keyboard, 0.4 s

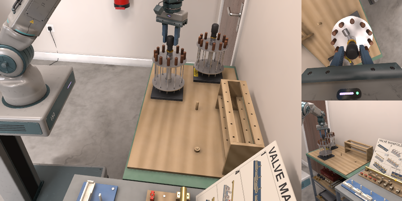R 79 434 945, 0 100 0, -84 0 54, 39. Camera 691, 0 61 79, 100 0 0

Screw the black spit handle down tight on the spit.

> q41 z6
